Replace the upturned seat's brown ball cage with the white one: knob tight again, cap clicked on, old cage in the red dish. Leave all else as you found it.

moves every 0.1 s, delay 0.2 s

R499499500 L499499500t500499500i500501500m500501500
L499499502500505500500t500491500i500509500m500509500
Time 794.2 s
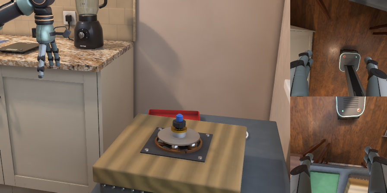C520 R402593442500600500506500600126t500425646i512574647m488574647e325556447 L417584554500600500494500400126t500575645i512426647m488426647e342553558

L500500505500513500500t500488500i500512500m500512500
L501500509500526500500t500489500i500511500m500511500
L502501513500539500500t500492500i500511500m500511500
L503501516500547500500t500494500i500511500m500511500
L503502518500553500500t500494500i500511500m500511500
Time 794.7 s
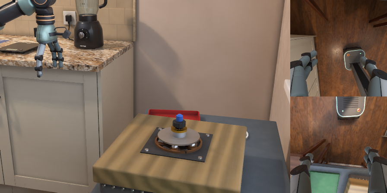C520 R402593442500600500506500600126t500425646i512574647m488574647e326556447 L418585556500600500469500405106t500562646i512439647m488439647e343552560

L503502518500554500500t500494500i500511500m500511500
L503502518500555500500t500493500i500511500m500511500
L503501518500554500500t500492500i500511500m500511500
L503501517500553500500t500492500i500511500m500511500
L503501516500548500500t500491500i500512500m500512500
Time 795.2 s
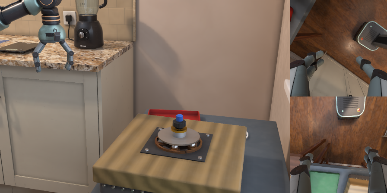C520 R402593442500600500506500600126t500425646i512574647m488574647e326556447 L420586566499600500405500469079t500553646i512456647m488456647e344551568

L502501514500541500500t500491500i500512500m500512500
L501500510500531500500t500491500i500512500m500512500
L500500506500520500500t500489500i500512500m500512500
L500500503500511500500t500488500i500506500m500506500
Lt500487500i500505500m500505500
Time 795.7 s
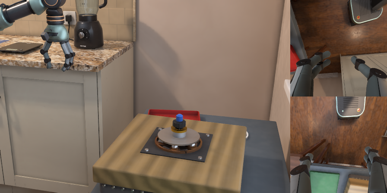C520 R402593442500600500506500600126t500425646i512574647m488574647e326556447 L422587573499600500408499540049t500539646i512473647m488473647e345549574

L499498499t500487499
Lt500489496i500511497m500511497
Lt500496500i500501500m500501500
Lt500491498i500507498m500507498
Lt500500502i500496501m500496501
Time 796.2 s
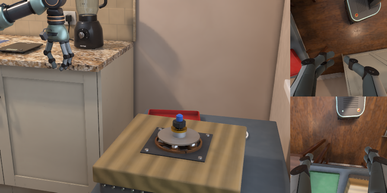C520 R402593442500600500506500600126t500425646i512574647m488574647e326556447 L422587573499600500411499545019t500520644i512484646m488484646e345549575

L498498499t500502501
L497498499t500504501
hold
hold
hold
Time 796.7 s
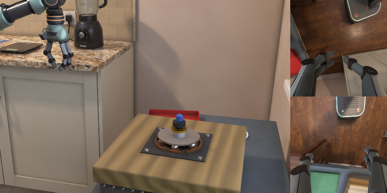C520 R402593442500600500506500600126t500425646i512574647m488574647e326556447 L422587573499600500411499545022t500520645i512481647m488481647e345549575

hold
B501504496
B502510489
B504517481
B505524473
B507530467
B509537459
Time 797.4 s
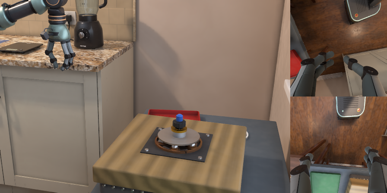C520 R401593442500600500509500600126t500425646i512574647m488574647e325556449 L424586572499600501412499548023t500521645i512481647m488481647e348549577

B511542453
B513547446
B514551441
B515556436
B516561431
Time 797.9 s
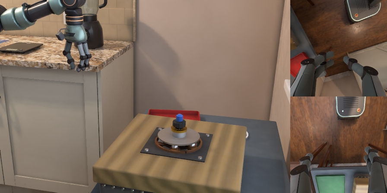C520 R398593444500600500524500597126t500425646i512574647m488574647e324556463 L441587570499600500420499561023t500521645i512481647m488481647e366549585

B518564427
B520567423
B520569421
B521572418
B521574415
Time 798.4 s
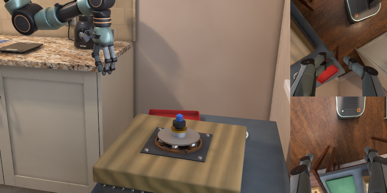C520 R393593448500600500547500588126t500425646i512574647m488574647e326556485 L466587559500600500438499578023t500521645i512481647m488481647e397549592

B522574414
B522573415
B522573416
B521572418
B520572418
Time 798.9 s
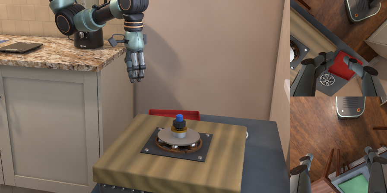C520 R390593454500600500571500570126t500425646i512574647m488574647e336556509 L492587538500600501464499593023t500521645i512481647m488481647e436549591

B520570420
B519567424
L499499501499500500500 B518562429
B516558433
B514552440
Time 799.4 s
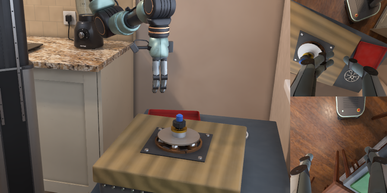C520 R388593461500600500588500547126t500425646i512574647m488574647e352556528 L510587513500600501492499600023t500521645i512481647m488481647e471549578

B512548445
B511544450
B510538456
L500499501 B508532464
B506526471
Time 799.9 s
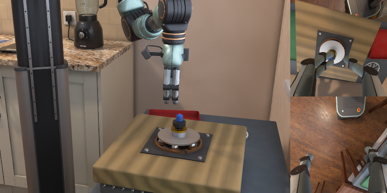C520 R387593466500600500596500527126t500425646i512574647m488574647e367556540 L518587490500600500514500599023t500521645i512481647m488481647e494549564

B504519479
B503512486
hold
hold
hold
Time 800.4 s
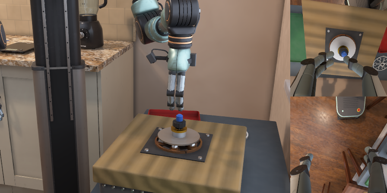C520 R388593468500600500598500518126t500425646i512574647m488574647e375556543 L520587480500600500523500597023t500521645i512481647m488481647e504549555

hold
hold
hold
L502500504500505500500t500501500i500498500m500498500
L503500508500511500500
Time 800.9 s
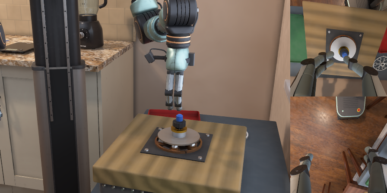C520 R387593468500600500598500517126t500425646i512574647m488574647e375556544 L520587479500600500523500597023t500521645i512481647m488481647e504549555

L506502513500519500500t500501500i500499500m500499500
L508504515500524500500
L506508511500525500500
L503511506500522500500
L499510502500515500500
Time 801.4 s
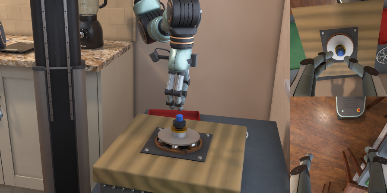C520 R388593468500600500598500517126t500425646i512574647m488574647e375556544 L522588483500600500545500589026t500522645i512479647m488479647e507550559

L498506501500509500500
L498502500500505500500
L499500501
hold
hold
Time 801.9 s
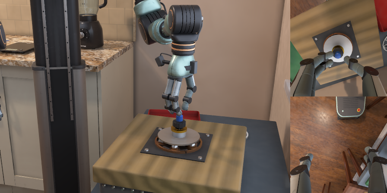C520 R388593468500600500598500517126t500425646i512574647m488574647e375556543 L523592485500600500566500575026t500522645i512479647m488479647e507550561

hold
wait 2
L500506501t500497499i500502499m500502499
L500513501t500492497i500506498m500506498
L499515501t500497499i500503499m500503499
L499511501t500492497i500507498m500507498
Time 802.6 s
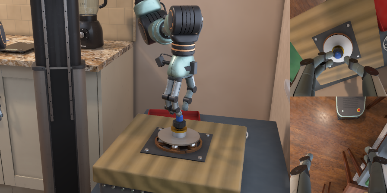C520 R388593468500600500598500517126t500425646i512574647m488574647e375556543 L523593485500600500566500575025t500521645i512479646m488479646e507550561

L500505501t500500501i500500501m500500501
Lt500504502i500497501m500497501
Lt500507503i500496502m500496502
Lt500504501i500496501m500496501
L499499500t500497500i500502501m500501501
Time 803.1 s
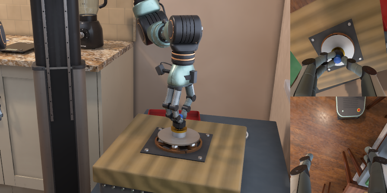C520 R388593468500600500598500517126t500425646i512574647m488574647e375556543 L523598485499600500566500575015t500516644i512484645m488484645e506551561

L499498500t500495500i500503501m500503501
L499497500500499500500t500495500i500504501
Lt500495500i500505500m500504500
L500498501t500495500i500506500m500505500
Lt500501500i500503500m500505500
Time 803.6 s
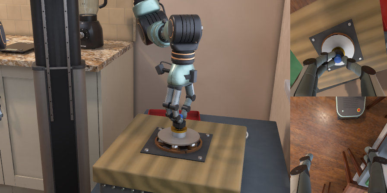C520 R388593468500600500598500517126t500425646i512574647m488574647e375556543 L523598484499600500566500575014t500516645i512485647m488485647e506551561

Lt500501500i500501500m500502500
L500499501500499500500t500489495i500509496m500507497
Lt500479491i500516493m500514494
Lt500480491i500516493m500514493
L499498501
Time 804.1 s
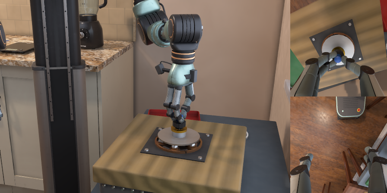C520 R388593468500600500598500517126t500425646i512574647m488574647e375556543 L523598484499600501565500576008t500513645i512488647m488489647e506551561

L499498501499499499500i500516493
hold
hold
hold
hold
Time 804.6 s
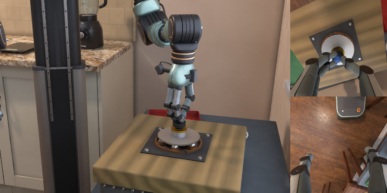C520 R388593468500600500598500517126t500425646i512574647m488574647e375556544 L523598485500600500564500577006t500512645i512488647m488490646e506551562

hold
L499497500
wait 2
L499497500500500500500
hold
L499496501t500481491i500517493m500514494
L499494501t500479489i500519491m500515493
L499493501t500476487i500520490m500517492
L499492500t500475486i500521489m500518491
L499491500
L499492501t500478488i500519491m500516492
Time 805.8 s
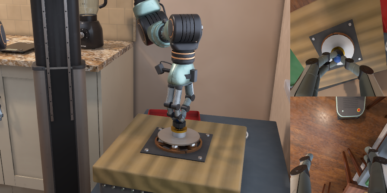C520 R388593468500600500598500517126t500425646i512574647m488574647e375556544 L523598485500600501564500577006t500512645i512489647m488490646e506551562

L499496502
hold
L500498501
hold
L499497502
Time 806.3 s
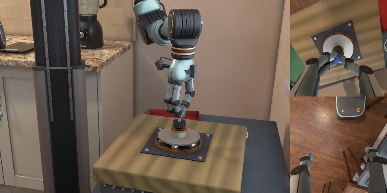C520 R388593468500600500598500517126t500425646i512574647m488574647e375556543 L523595484500600500564500577005t500512645i512489646m488490646e506551561

hold
hold
hold
hold
hold
hold
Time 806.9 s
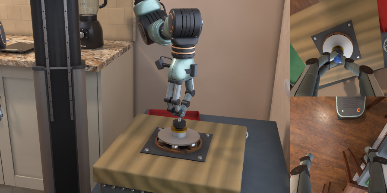C520 R388593468500600500598500517126t500425646i512574647m488574647e375556544 L523594485500600500564500577005t500512645i512489646m488490646e506551561

L499499501
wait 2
L498495504500503500500t500481491i500516493m500514494
L497491508500508500500t500484492i500514494m500512495
L495493517500517500500t500485493i500513494m500511495
L492498526500527500500t500490496i500510496m500507497
L489505536500538500500
L487508543500546500500t500491496i500509496
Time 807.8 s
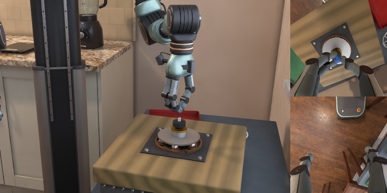C520 R388593468500600500598500517126t500425646i512574647m488574647e375556543 L522593489500600500576500565006t500512645i512489647m488489646e507551564

L486512547500550500500m500507498
L486514546500551500500t500489495i500510496m500507497
L486518543501553500500t500488495m500508497
L488521535501551500500t500487494i500511495m500509496
L492526524501547500500
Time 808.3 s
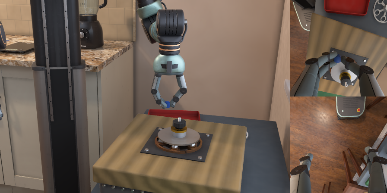C520 R388593468500600500598500517126t500425646i512574647m488574647e375556543 L516598511500600500599500487007t500513645i512489647m488489646e509554587

L496529513500540501500i500511496
L498526505500531501500
L499520501500523500500
L499514500500515499500t500490496i500510496m500507497
L499509501500507500500t500492497i500508497m500506498
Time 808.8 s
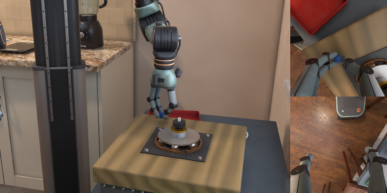C520 R388593468500600500598500517126t500425646i512574647m488574647e375556543 L513612519500600501567501425006t500512645i512488647m488489646e506555598

hold
hold
L500500501
hold
Lt500493498i500506498m500505499
Lt500498499i500502499m500502499
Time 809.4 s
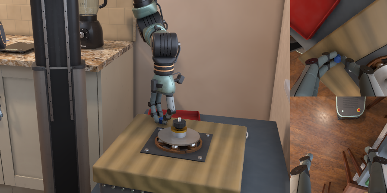C520 R388593468500600500598500517126t500425646i512574647m488574647e375556543 L513615519500600501559501419007t500513645i512488647m488489646e504556598

Lt500501500i500499500m500499500
Lt500502500i500498500m500498500
Lt500504500i500497500m500497500
L500500501500499500500t500505500i500496500m500496500
Lt500514500i500486500m500486500
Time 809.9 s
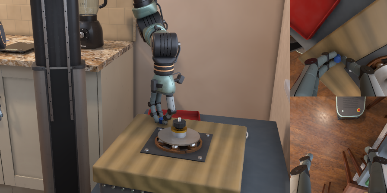C520 R388593468500600500598500517126t500425646i512574647m488574647e375556543 L513615519500600501559501419010t500514645i512487647m488487647e504556598

Lt500519500i500481500m500481500
L499498501t500518499i500481499m500481499
L499490501500501499500t500513499i500486499m500486499
L500480500500503499500t500502500i500496500m500496500
L502467494499505500500t500495501i500504501m500504501
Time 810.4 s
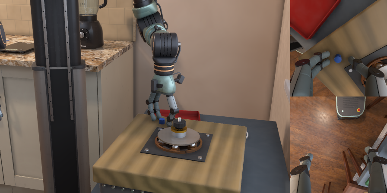C520 R388593468500600500598500517126t500425646i512574647m488574647e375556543 L513615519500600501560501420049t500534645i512468646m488468646e504555598

L504458485500507500500i500506501m500506501
L508461470500507500500
L511470457500507500500t500498500i500503500
L513479450500507500500
L513484448500506500500
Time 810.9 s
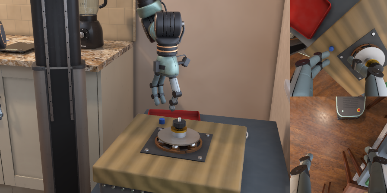C520 R388593468500600500598500517126t500425646i512574647m488574647e375556543 L516598511500600500551500414044t500531645i512470647m488470647e509554591

L512491455500505500500
L510496462500505500500
L507499475
L504499485499502499500
L502499494
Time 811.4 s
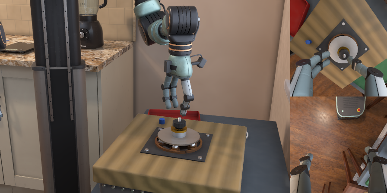C520 R388593468500600500598500517126t500425646i512574647m488574647e375556543 L522593487500600501542501409043t500530645i512471647m488471647e507552564

hold
L500499501
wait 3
L499505501
L499512502
L499517502
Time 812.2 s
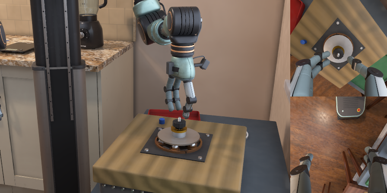C520 R388593468500600500598500517126t500425646i512574647m488574647e375556544 L523593484500600500541500409043t500530645i512471647m488471647e506550560

L499517502
L499514501
L499509501
hold
hold
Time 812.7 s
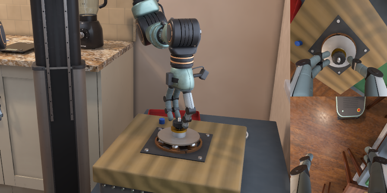C520 R388593468500600500598500517126t500425646i512574647m488574647e375556543 L523601484500600500541500409043t500530645i512471647m488471647e504551561

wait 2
Lt500496500i500504500m500504500
Lt500495500i500505500m500505500
Li500505500m500505500
Lt500495500i500505500m500505500
Lt500495500i500505500m500505500
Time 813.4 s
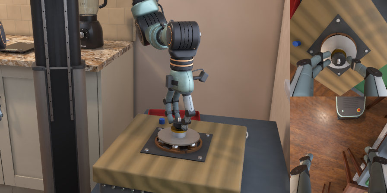C520 R388593468500600500598500517126t500425646i512574647m488574647e375556543 L523602484500600500541500409037t500527645i512474647m488474647e504552561

Lt500501500i500505500m500505500
L499499501i500505500m500501500
Lt500491497i500506498m500506498
Lt500473489i500517493m500518493
Lt500461480i500528487m500529487
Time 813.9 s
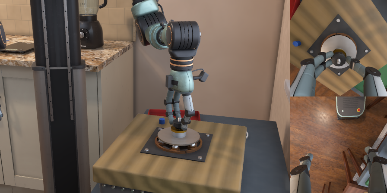C520 R388593468500600500598500517126t500425646i512574647m488574647e375556543 L523602484500600500541500409030t500526646i512480647m488478647e504552561

Lt500460477i500531484m500531485
L499499501500496500500i500532484m500532485
L499498501500490500500
L499498501500482500500
L499498501500474500500
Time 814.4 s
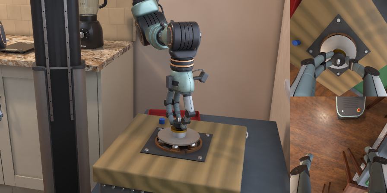C520 R388593468500600500598500517126t500425646i512574647m488574647e375556543 L523602484500600501545500411025t500522644i512481646m488480646e504552561

L499498501499459500500
L499498501499447500500
L499498501500440500500
L499498501500439500500
L499498501500438499500
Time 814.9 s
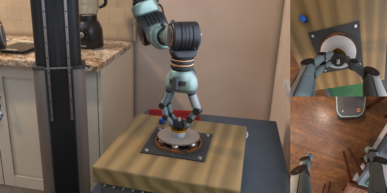C520 R388593468500600500598500517126t500425646i512574647m488574647e375556544 L523602484500600500590501456025t500522644i512481646m488480646e504551561

L499498501500439499500
L499498500500439500500
L499498500500439500500
L499498500500438499500
L499498500500440499500
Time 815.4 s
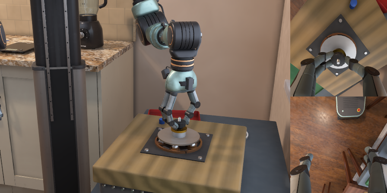C520 R388593468500600500598500517126t500425646i512574647m488574647e375556544 L523602484499600501581500559025t500522644i512481646m488480646e505551561

L499498500499439500500
L500497500499440500500
L500497500500440500500
L500497500500439500500
L500497500500440500500
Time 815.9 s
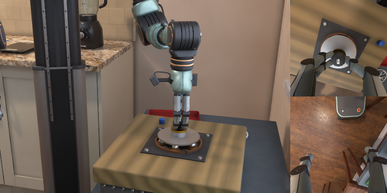C520 R388593468500600500598500517126t500425646i512574647m488574647e375556543 L523602484499600500487500599025t500522644i512481646m488480646e505552562

L500497501500439500500
L500497501500439500500
L500497501500438500500
L500497501500439500500
L500497501500439500500
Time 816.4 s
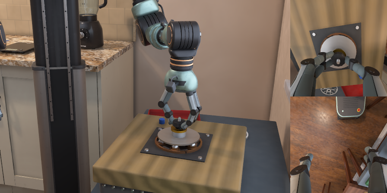C520 R388593468500600500598500517126t500425646i512574647m488574647e375556543 L523602484500600499407500537025t500522644i512481646m488480646e504552562

L500497501500439500500
L500497501500439500500
L500497502500439500500
L500497502500440500500
L500497502500440500500
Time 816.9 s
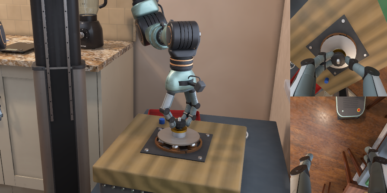C520 R388593468500600500598500517126t500425646i512574647m488574647e375556544 L523602484500600500423500436025t500522644i512481646m488480646e504552562

L499497502500443500500
L499497502500463500500
L499497502500485500500
hold
hold
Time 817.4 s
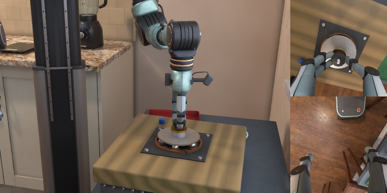C520 R388593468500600500598500517126t500425646i512574647m488574647e375556544 L523602484500600500498500400025t500522644i512481646m488480646e504552561

L499498501500500500500
hold
hold
hold
L499497502499502500500t500467482i500528487m500528487
L499497502499503500500t500485495i500512496m500512496
